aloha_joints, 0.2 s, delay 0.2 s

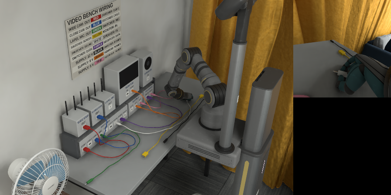R joints 33 60 6 97 96 -55 24, 379 -348 0, 31 -53 -79, -86 -50 0, 4, tips 11 27 89, 16 48 91, 6 38 52. Torso joints 590. Base. Camera -432 1396 1174, 46 -72 -52, -84 -54 0
[0.581, 1.049, 0.101, 1.699, 1.682, -0.964, 0.417, 0.05, 0.011, 0.027, 0.089, 0.016, 0.048, 0.091, 0.006, 0.038, 0.052, 0.590, 0.000, 0.000, 0.000]

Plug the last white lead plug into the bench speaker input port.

[0.587, 0.955, 0.114, 1.763, 1.707, -0.976, 0.384, 0.20, 0.013, 0.019, 0.091, 0.014, 0.058, 0.091, 0.006, 0.037, 0.057, 0.590, 0.000, 0.000, 0.000]
